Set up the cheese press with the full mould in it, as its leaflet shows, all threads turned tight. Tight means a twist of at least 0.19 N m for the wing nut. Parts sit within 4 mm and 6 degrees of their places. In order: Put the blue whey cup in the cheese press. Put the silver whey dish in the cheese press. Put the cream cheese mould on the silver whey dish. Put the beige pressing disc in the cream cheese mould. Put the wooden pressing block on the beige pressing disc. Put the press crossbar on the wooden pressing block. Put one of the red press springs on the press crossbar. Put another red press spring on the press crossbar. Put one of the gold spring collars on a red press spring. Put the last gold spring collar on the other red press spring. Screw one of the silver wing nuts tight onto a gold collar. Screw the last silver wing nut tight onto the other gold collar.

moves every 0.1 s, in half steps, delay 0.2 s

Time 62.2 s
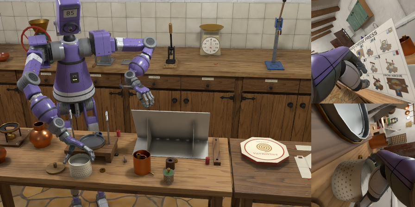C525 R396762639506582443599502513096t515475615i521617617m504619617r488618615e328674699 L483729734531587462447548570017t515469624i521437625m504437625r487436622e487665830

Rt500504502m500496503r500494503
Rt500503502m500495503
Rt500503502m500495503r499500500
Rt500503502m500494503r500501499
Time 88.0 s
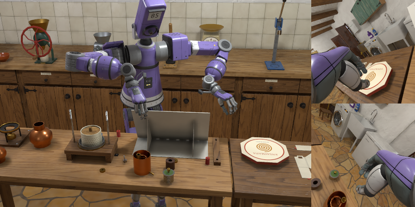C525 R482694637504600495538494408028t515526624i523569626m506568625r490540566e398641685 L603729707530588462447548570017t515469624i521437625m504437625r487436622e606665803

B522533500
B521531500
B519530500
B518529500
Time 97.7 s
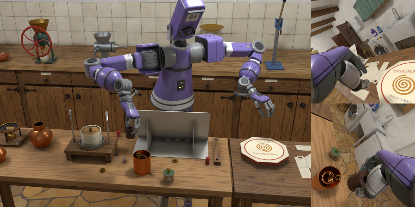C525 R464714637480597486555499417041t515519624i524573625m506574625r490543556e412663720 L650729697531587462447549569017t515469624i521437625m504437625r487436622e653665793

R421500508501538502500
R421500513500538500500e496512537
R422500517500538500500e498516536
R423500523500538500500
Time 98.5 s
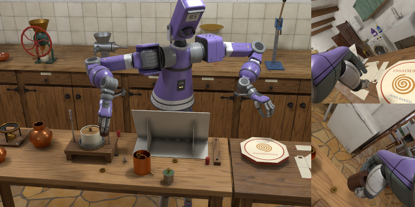C525 R431714644476597500502500400041t515519624i524573625m506574625r490543556e410667736 L650729697531587462447548570017t515469624i521437625m504437625r487436622e653665793

R447502558503538501500e505516550
R453502562502538499500e506512550
R458502569500540500500e509508555
R463502571501538502500e510508552
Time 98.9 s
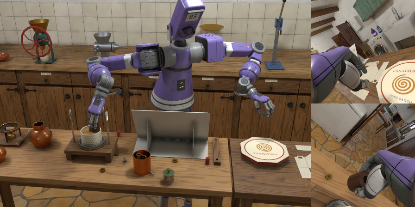C525 R419714655477597507474501403041t515519624i524573625m506574625r490543556e411669745 L650729697531588462447548570017t515469624i521437625m504437625r487436622e653665793

R464506572503538501500e513508549
R467508569502536499500e514508548
R469514564500532500500e515506550
R476522550500520500500e514506542
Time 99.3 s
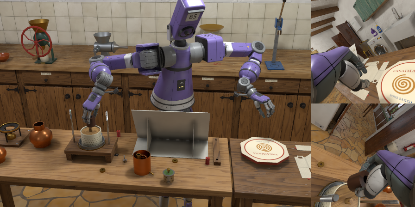C525 R411715670480597513449501414041t515519624i524573625m506574625r490543556e413671757 L650729697531588462447548570017t515469624i521437625m504437625r487436622e653665793

R486530532e512506532
R494524516
hold
hold
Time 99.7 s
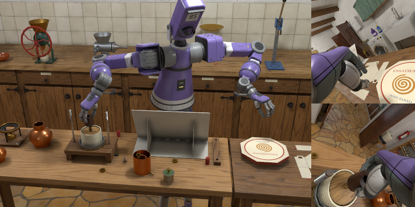C525 R407720679482597516439501421041t515519624i524573625m506574625r490543556e416673765 L650729697531588463447548570017t515469624i521437625m504437625r487436622e653665793

hold
R502504499
R504510500
R504514500
R503514501
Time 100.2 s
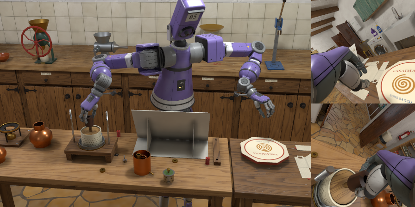C525 R407721680482597516439501421041t515519624i524573625m506574625r490543556e416673766 L650729697531587462447548570017t515469624i521437625m504437625r487436622e653665793

R500512500
R500512500
R500512500
R500510500
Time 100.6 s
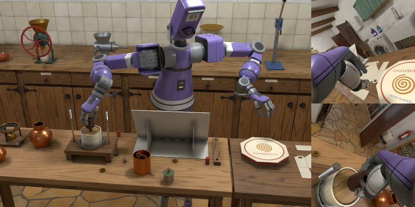C525 R407724680482597516439501421041t515519624i524573625m506574625r490543556e416673766 L650729697531587462447548570017t515469624i521437625m504437625r487436622e653665793

R500506500
hold
hold
hold
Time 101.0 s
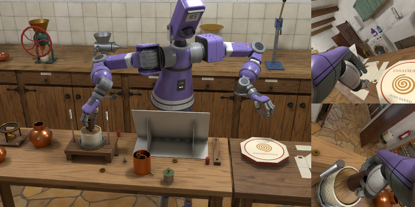C525 R407726680482597516439501421041t515519624i524573625m506574625r490543556e416673766 L650729697531587462447548570017t515469624i521437625m504437625r487436622e653665793

R500510500
R500520500
R500524500
R500518500t501517497i499493499m500492498
R500512500t500506499i500497499m500497499e497494499
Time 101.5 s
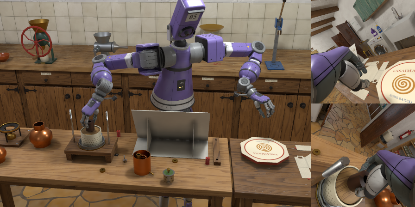C525 R407728680482597516439501421041t515519624i524573625m506574625r490543556e416674766 L650729697531587462447548570017t515469624i521437625m504437625r487436622e653665793

R500506500t500499500i500501500m500501500
Rt500499500i500501500m500501500
Rt500499500i500502500m500502500
Rt500498500i500503500m500503500
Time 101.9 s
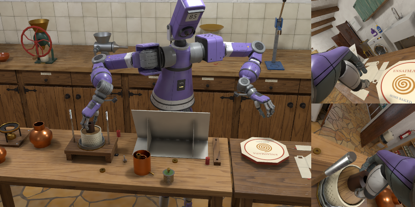C525 R407730680482597516439501421043t515517624i524574625m506575625r490543556e416673765 L650729697531587462447548569017t515469624i521437625m504437625r487436622e653665793

Rt500495500i500506500m500506500r500499502
Rt500493500i500507500m500507500r500499505
Rt500495500m500505500r500499505
Ri499503500r500499506
R500488500t501500500r500499505 L498502496502504499500t500507500i500493500m500494500r500494500
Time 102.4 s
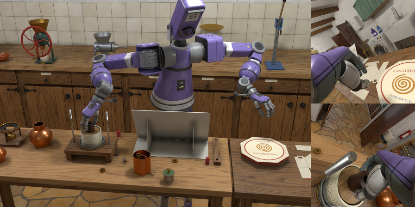C525 R407731680482597516439501421054t514512624i524580625m506581625r490542558e416673765 L650729697531587462447548570017t515469624i521437625m504437625r487436622e653665793

R500468500r500499504 L493508490504510498500t500512500i500488500m500488500r500489500
R500444500498496501500 L489514479505520498500t500516500i500484500m500484500r500485500
R501420502498492501500r500500501e503482516 L483520470508528494500t500512500r500488500
R503404501496484502500e506484524 L480524465510534493500
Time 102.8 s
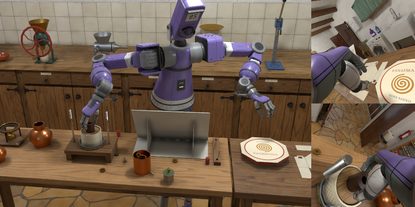C525 R407728680482597516439501421059t515510624i524583625m506583625r490541565e416672766 L649730696530588463449548572028t515475624i521431625m504432625r487431622e653666793

R504398500494472501500e511484530 L480526463513538494500
R512398497489464500500e512484532 L479526461513540494500
R521404493489462500500e509486520 L477526462512538493500
R535410485489462500500e501490506 L475528463512538493500
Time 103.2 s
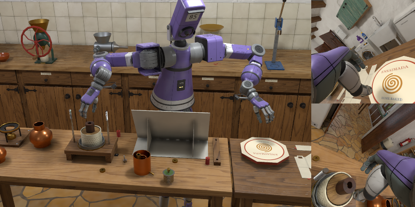C525 R408709679479597510449498414058t515510624i524583625m506583625r490541566e417669770 L645735689525590463469543585051t515486624i521420625m504420625r487419622e653671791

R549420477491462500500e495492489 L475530463513538494500
R563430468489462500500e489496479 L475524463513538494500
R574448464489462500500e486498467 L473528464513538494500
R581462460488462498500e484500463 L471522463512540493500
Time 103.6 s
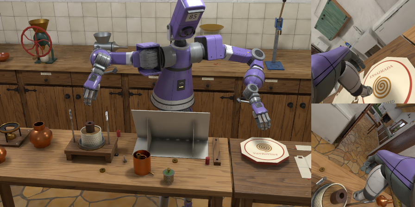C525 R414690676478598497474491404058t515510624i524583625m506583625r490541566e418666772 L640740682520592465496536593052t515487624i521420625m504420625r487419622e652677787

R588478457490462498500e483502457 L468526466512540493500
R588488457491464500500e484502454 L469524468512538493500
R588494457489462500500e487502449 L465522470512538493500
R588498457489462500500e486502447 L458518475512538493500
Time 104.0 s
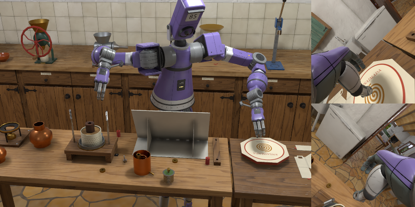C525 R431682668481597484501484401058t515510624i523583625m506583625r490541566e414666764 L634746674515594469524527593052t515487624i521420625m504420625r487419622e653680778

R588498457488462498500 L455514482512538493500
R590500456490462498500 L450512491513540494500
R588500457490462498500 L451506497513538494500
R587500455489462500500 L448504501513538494500
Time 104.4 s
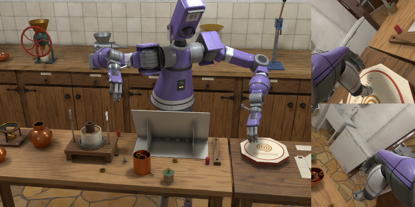C525 R450681658486595472527477407058t515510624i523583625m506583625r490541566e411666753 L626750669512596473549518585052t515487624i521420625m504420625r487419622e653679767

R587498455489464500500 L447504503513538494500
R587498455489464500500e499492422 L447502503513538494500
R587498455488462498500 L447502503514538492500
R587498455488462498500 L447504503514538492500
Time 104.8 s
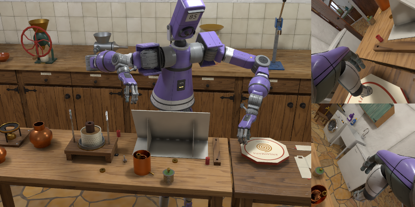C525 R469680649495593463551471419058t515510624i523583625m506583625r490541566e410663739 L615752669510597479571508570052t515487624i521420625m504420625r487419622e653678758

R587500455488462498500 L447502503513540494500
R587500455489462500500 L447502503513538494500
R589498455489462500500 L447500503513538494500e481500447
R587498455491462500500 L447502503512538493500
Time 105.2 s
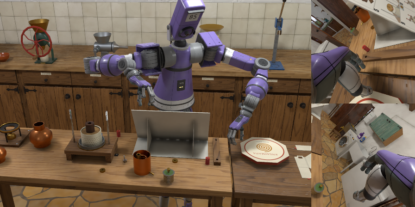C525 R487680639506590456570465438058t515510624i523583625m506583625r490541566e411660722 L604752670510598486588498548052t515487624i521420625m504420625r487419622e650679749

R582498458490464498500 L449504503512538493500
R571498463491470500500 L446504506512538493500
R553500472493478499500 L446504506513538494500
R532500484496486500500 L448506505513536494500
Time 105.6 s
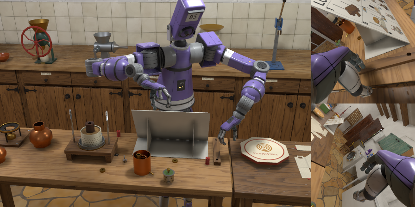C525 R506680630518587454584462462058t515510624i524583625m506583625r490541566e417657704 L593753671512599491597490521052t515487624i521420625m504420625r487419622e646680738

R515500494 L449510507513534494500
L454516509508526494500
L464528513
L479528511502504499500
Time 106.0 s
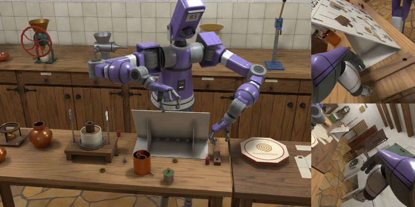C525 R514679625523585453588461473058t515510624i523583625m506583625r490541566e421656696 L582754673514599497599485494052t515487624i521420625m504420625r487419622e639682727

R500500500 L492514506
hold
hold
hold
